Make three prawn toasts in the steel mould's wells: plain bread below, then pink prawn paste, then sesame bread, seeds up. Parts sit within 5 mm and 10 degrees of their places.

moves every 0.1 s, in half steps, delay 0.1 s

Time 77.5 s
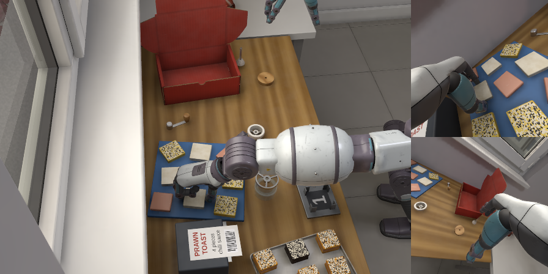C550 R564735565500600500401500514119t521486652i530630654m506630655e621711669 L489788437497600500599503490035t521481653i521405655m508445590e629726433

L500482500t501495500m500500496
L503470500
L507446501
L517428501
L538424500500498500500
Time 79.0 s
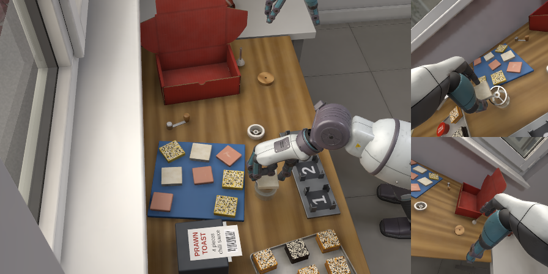C550 R564735565500600500401500514119t521486652i530630654m506630655e621711669 L544765437495600500600505506032t522479653i522407654m509446585e677743404

L611516500501490496500
L606536501501490496500e525660494
L598556501499492494500
L586564496499492494500
L570556498501494496500
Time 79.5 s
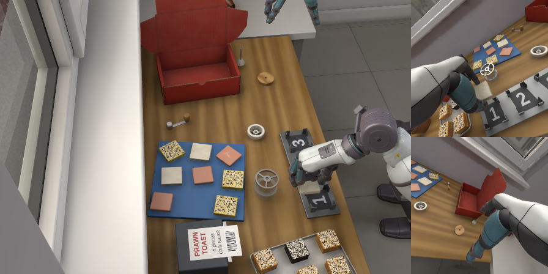C550 R564735565500600500401500514119t521486652i530630654m506630655e621711669 L569774438495600500599505515032t522478653i522407654m509446585e685785403

L547540498
L528524499498498496500
L513514500
L503508500
hold
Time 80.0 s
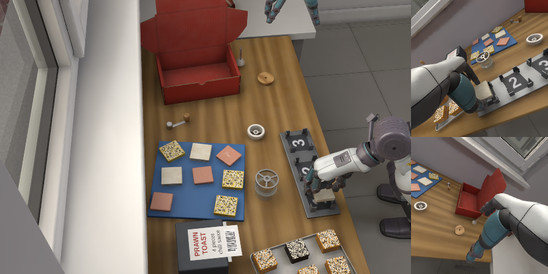C550 R564735565500600500401500514119t521486652i530630654m506630655e621711669 L577780438497600499599503517031t522478653i522407654m509446585e688796405

L501502498
hold
L500500500
hold
hold
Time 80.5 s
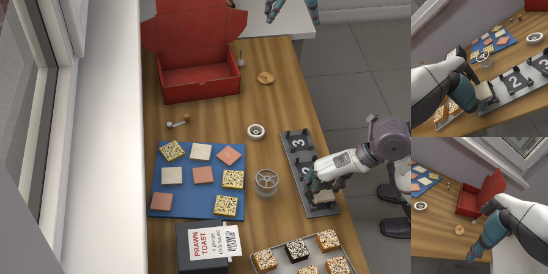C550 R564735565500600500401500514119t521486652i530630654m506630655e621711669 L577781437497600499599503517031t522478653i522407654m509446585e688795405

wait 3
L502504501
L502508501500498500500
L500516500
L500524500
L500530500
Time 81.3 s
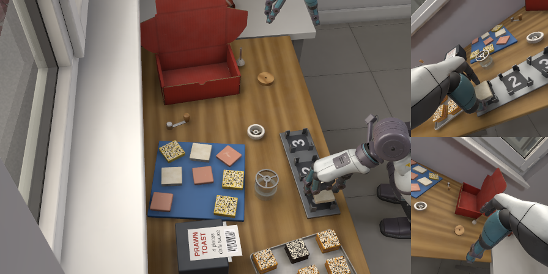C550 R564735565500600500401500514119t521486652i530630654m506630655e621711669 L577783438497600499598503517031t522478653i522407654m509446585e688798405

L500532500
L500526500
L500516500
L500508500
hold
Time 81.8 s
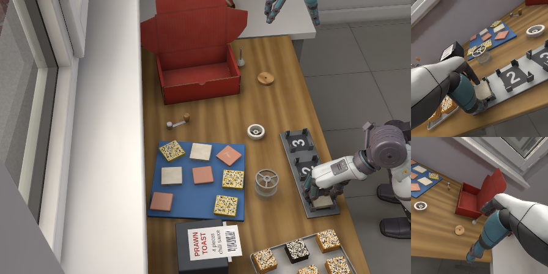C550 R564735565500600500401500514119t521486652i530630654m506630655e621711669 L577789438497600499598503517031t522478653i522407654m509446585e690802406

hold
hold
L500498500t500498500i500501500
L500496500t501500500i500501500
Lt500501500i500499500
L500498500t500501500
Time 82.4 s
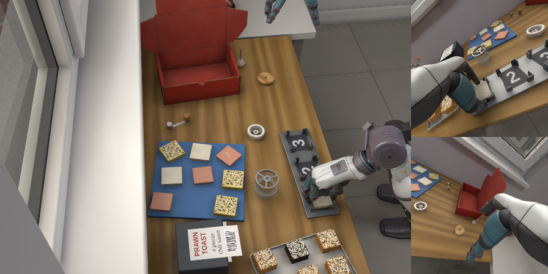C550 R564735565500600500401500514119t521486652i530630654m506630655e621711669 L577789438497600499598503517033t522479653i522407654m509446585e690802406

L500496500t500501500i500499500
L500490500t500502500i500498500
L500480500t500505500i500494500
L500472500t500506500i500493500m500500504
L500468500m500500506
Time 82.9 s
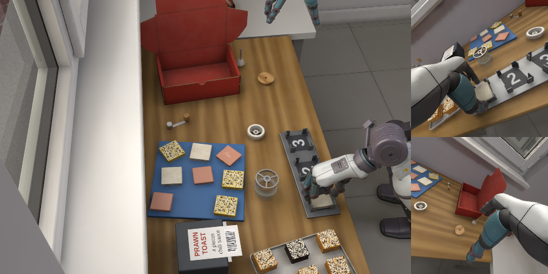C550 R564735565500600500401500514119t521486652i530630654m506630655e621711669 L577785438497600499598503517040t522484653i522401654m509446586e689799406

L499466502
L493454502m500500503
L483440502m500500502
L462438506500502500500t499500500
L441448510
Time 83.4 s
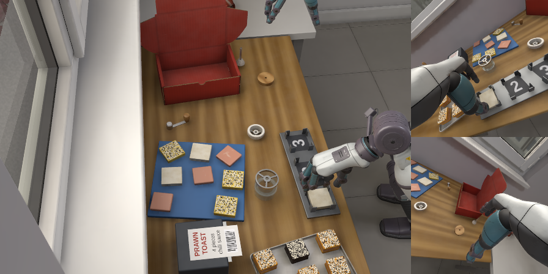C550 R564735565500600500401500514119t521486652i530630654m506630655e621711669 L573773438498600499599503517044t522487653i522399654m509446592e684785403

L418458514500502500500
L401468517502504501500
L391480519
L388488520500504503500e462340523
L387496521500504503500
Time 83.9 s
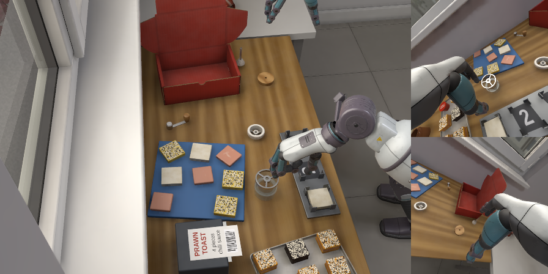C550 R564735565500600500401500514119t521486652i530630654m506630655e621711668 L549765442499600499599501515044t521486653i522398654m509446593e677743404

L386502520500504503500
L386504520502504504500
L386502520502504504500
L387502518500504503500
L387502518499504504500
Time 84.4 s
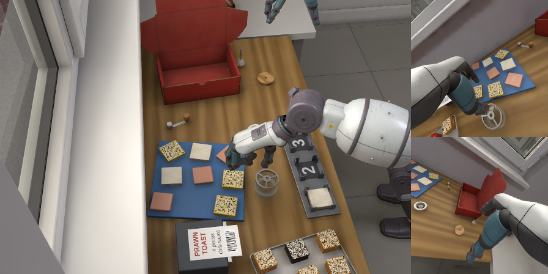C550 R564735565500600500401500514119t521486652i530630654m506630655e621711669 L520764447499600500599501511044t521486653i522398654m509446593e657717418

L387504521
L387506518500502503500
L387512518500504503500
L390524518
L399548515499504502500
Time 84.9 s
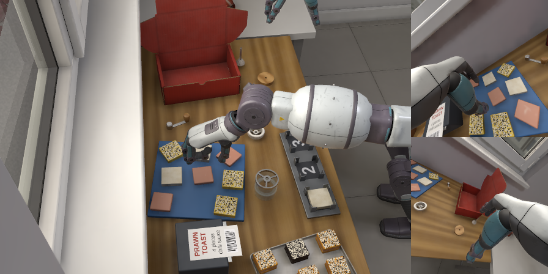C550 R564735565500600500401500514119t521486652i530630654m506630655e621711669 L491766453498600500600502508044t521486653i522398654m509446593e631713437

L412568512
L427576509
L441564507499502504500
L462544506
L480524502
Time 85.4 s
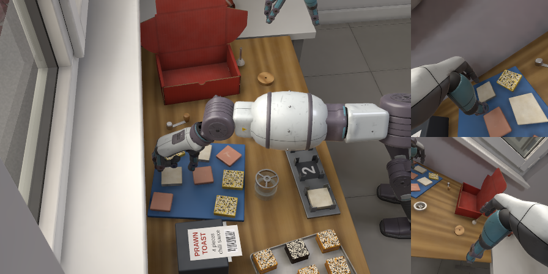C550 R563735565500600500401500514119t521486652i530630654m506630655e621711669 L474781456498600500600502506044t521486653i522398654m509446593e615723450

L493512499
hold
L500504497
hold
L500502500
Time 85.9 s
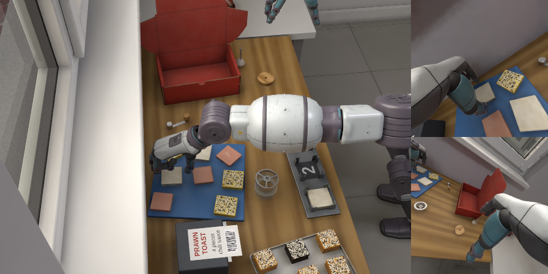C550 R564735565500600500401500514119t521486652i530630654m506630655e621711669 L473783456497600500600503506044t521486653i522398654m509446593e614724450

hold
L500500500
L500506500
L499516502
L498524499
L498528499
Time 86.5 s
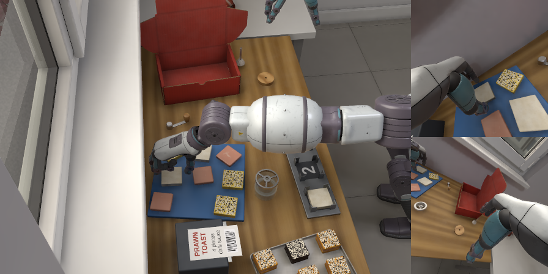C550 R564735565500600500401500514119t521486652i530630654m506630655e621711669 L472785456497600500600503506044t521486653i522398654m509446593e614725450

L500526500
L502518501
hold
L500504500
hold
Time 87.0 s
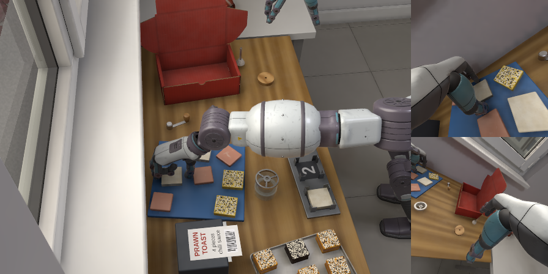C550 R564735565500600500401500514119t521486652i530630654m506630655e621711669 L473789456497600500600503506043t521486653i522398654m509446593e613727450

hold
L499502502t500496500i499504500
L499498502t500495500i499505500
Li500505500
Lt500496500i500505500
Lt500496500i500505500
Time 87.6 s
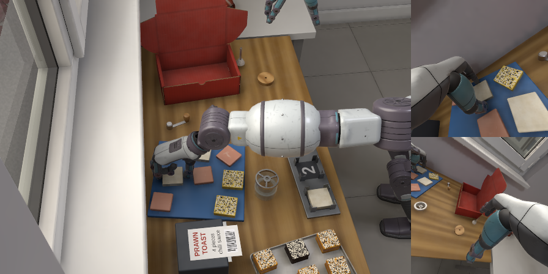C550 R564735565500600500401500514119t521486652i530630654m506630655e621711669 L472788456497600500600503506036t521482653i521404655m509446593e613726450

Lt500498500i500502500
Lt501497500i501502500m500500497
Lt501496500i501504500m500501496
L500498500m500500496
L500492500m500500496
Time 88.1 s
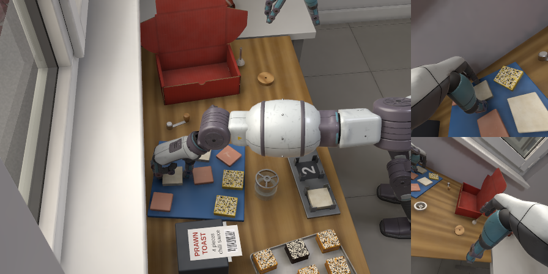C550 R564735565500600500401500514119t521486652i530630654m506630655e621711669 L472788456497600500600503506034t522481653i522405655m509446589e614726450

L500480500t500496500
L500466500
L507446501
L517430501
L536426503
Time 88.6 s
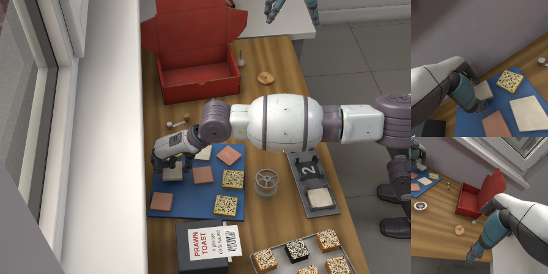C550 R563735565500600500401500514119t521486652i530630654m506630655e621711669 L474778456497600500600503506033t522480653i522405655m509446586e615722450

L558436504501498498500t500496499i500504499m500500499
L579450506
L595462505500496500500
L605476506
L606484507501496498500
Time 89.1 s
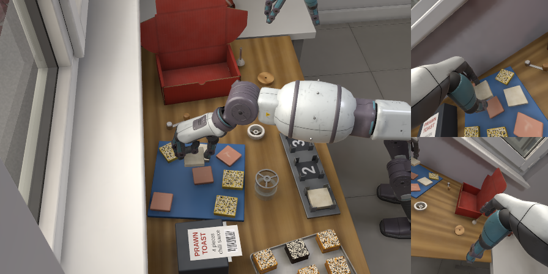C550 R564735565500600500401500514119t521486652i530630654m506630655e621711669 L494766457496600499600504508032t522479653i522406654m509446585e634712436

L608494508
L608498508501498496500
L606502507500498497500
L606500507500496497500
L608500508
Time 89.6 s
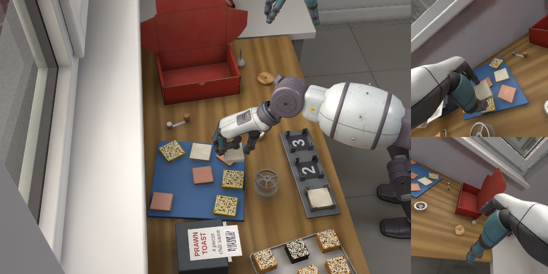C550 R564735565500600500401500514119t521486652i530630654m506630655e621711669 L521765459496600499599504511032t522479653i522407654m509446585e657714420

L608500508502496497500
L608502508
L608504505500496497500
L606508507
L605516506500496497500
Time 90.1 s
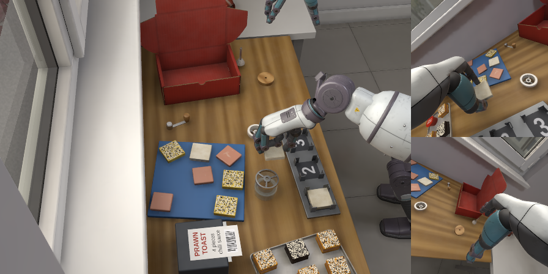C550 R564735565500600500401500514119t521486652i530630654m506630655e621711669 L549765461495600499599505514032t522478653i522407654m509446585e675732406

L596540507
L585558505501498496500
L570564504499498494500
L559556503
L542540502
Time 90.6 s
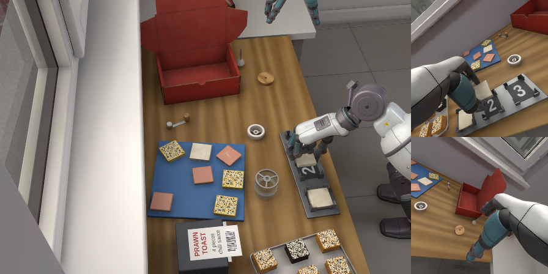C550 R564735565500600500401500514119t521486652i530630654m506630655e621711669 L569777463496600500599504516032t521478653i522407654m509446585e681770402

L524524501500498497500e505540504
L510512500
L503508500
hold
hold
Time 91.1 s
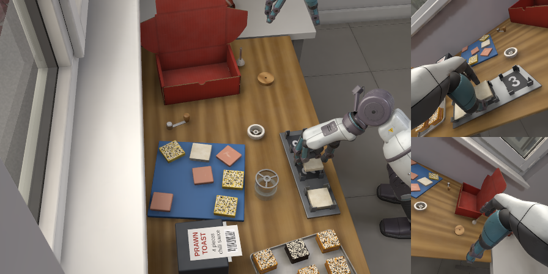C550 R564735565500600500401500514119t521486652i530630654m506630655e621711669 L573781463497600499599503517032t522478653i522407654m509446585e681777402

hold
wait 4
L498504499
L497508500
L497516500
L500524500
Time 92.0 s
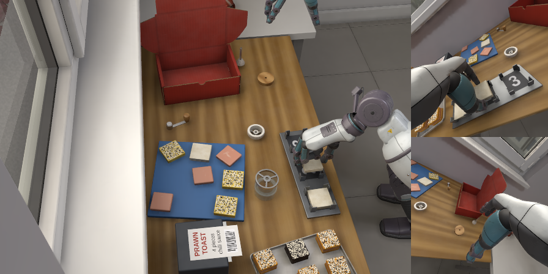C550 R564735565500600500401500514119t521486652i530630654m506630655e621711669 L572782463497600499599503517031t522478653i522407654m509446585e682777402

L500530500
L500532500
L500526500
L500516500
L500506500
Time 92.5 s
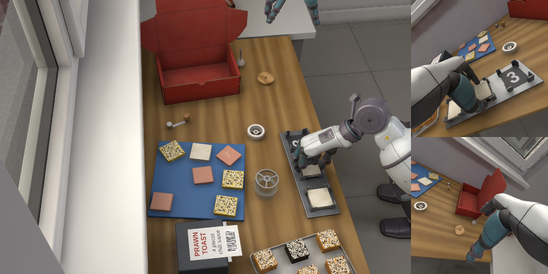C550 R564735565500600500401500514119t521486652i530630654m506630655e621711669 L572789463497600500599503517031t522478653i522407654m509446585e683783403

hold
hold
hold
L500498500t500499500i500502500
Lt500499500i500501500
L500498500t500501500i500499500
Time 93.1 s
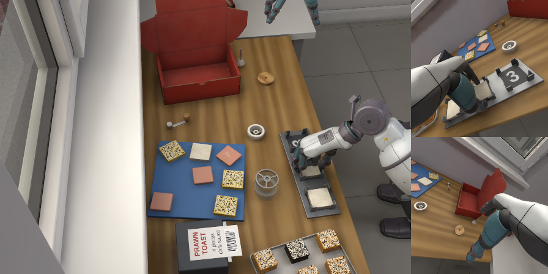C550 R564735565500600500401500514119t521486652i530630654m506630655e621711669 L572789463497600499599503517032t521479653i522406654m509446585e683783403

L500498500t500501500i500499500
L500494500t500502500i500499500
L500490500i500498500
L500480500t500505500i500495500
L500472500t500506500i500494500m500500504
L500466500i500495500m500500506
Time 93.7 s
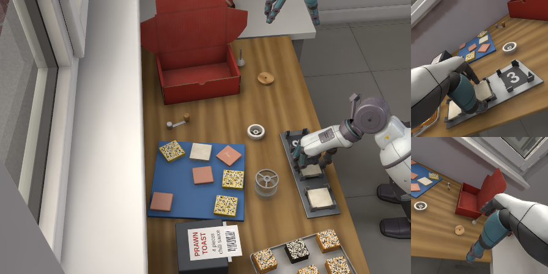C550 R564735565500600500401500514119t521486652i530630654m506630655e621711669 L572786463497600499599503517038t521483653i521402654m509446585e682780402

L500468500m500500506
L494470501
L485474503500502500500
L464478507500504500500m500500501
L444482510500506500500
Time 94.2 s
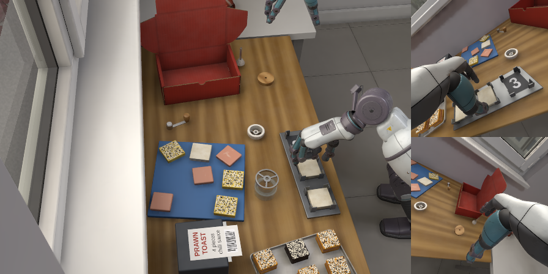C550 R564735565500600500401500514119t521486652i530630654m506630655e621711669 L570779463497600499599503516044t521486653i521398654m509446592e681767401

L426490513500508500500
L414496516502510501500e476350522
L405498517502512501500e459366534
L397500519502512501500
L394500519500512503500
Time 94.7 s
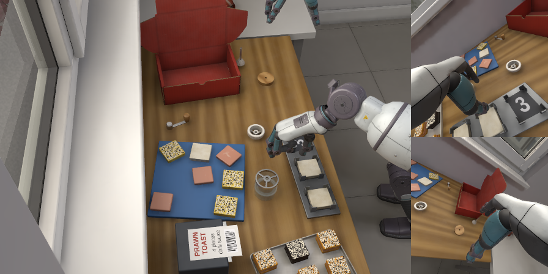C550 R564735565500600500401500514119t521486652i530630654m506630655e621711669 L550776467499600499600501508044t521487653i521398654m509446593e672728408

L393502520502512504500
L394502519502512504500
L392502518500512503500
L391502519500512503500
L391502519500512503500
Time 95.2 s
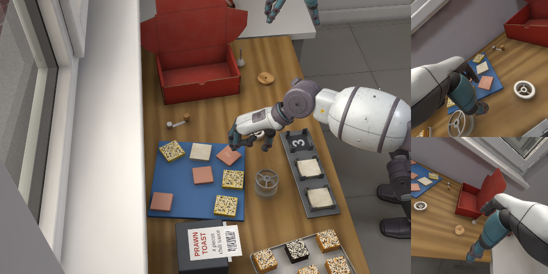C550 R564735565500600500401500514119t521486652i530630654m506630655e621711669 L523776472498600499600501497044t521487653i521398654m509446593e651712424

L394504519500512503500
L398506517500512503500
L413516514500510503500
L431526510500508503500
L455530506
